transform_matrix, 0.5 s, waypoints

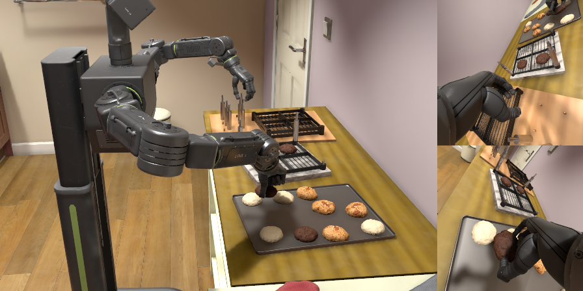R 456 -206 913, 0 0 -100, 43 90 0, 32, tips 12 9 92, 12 70 93, 5 37 54, -8 33 49, -17 34 45. L 417 323 1018, 1 -2 -100, -82 57 -2, 26, tips 13 -20 104, 20 -58 105, 6 -59 105, -8 -34 55, -18 -33 50. Camera 319 -1362 1551, 0 92 -39, 100 -1 -1
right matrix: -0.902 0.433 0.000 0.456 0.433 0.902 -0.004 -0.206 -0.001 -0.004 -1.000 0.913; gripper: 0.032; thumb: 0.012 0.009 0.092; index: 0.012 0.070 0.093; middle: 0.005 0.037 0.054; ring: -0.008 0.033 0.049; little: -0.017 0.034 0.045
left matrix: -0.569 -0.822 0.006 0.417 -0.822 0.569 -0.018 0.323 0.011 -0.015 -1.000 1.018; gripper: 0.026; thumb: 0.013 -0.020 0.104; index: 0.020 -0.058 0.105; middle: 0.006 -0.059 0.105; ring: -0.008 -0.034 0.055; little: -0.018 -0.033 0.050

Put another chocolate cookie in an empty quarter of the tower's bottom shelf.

right matrix: -0.865 0.501 0.006 0.520 0.501 0.865 -0.007 -0.091 -0.009 -0.003 -1.000 0.922; gripper: 0.018; thumb: 0.013 0.015 0.091; index: 0.013 0.064 0.092; middle: 0.005 0.038 0.053; ring: -0.008 0.034 0.048; little: -0.018 0.034 0.043
left matrix: -0.429 -0.903 0.003 0.424 -0.903 0.429 -0.005 0.394 0.003 -0.005 -1.000 0.998; thumb: 0.013 -0.021 0.104; index: 0.020 -0.057 0.105
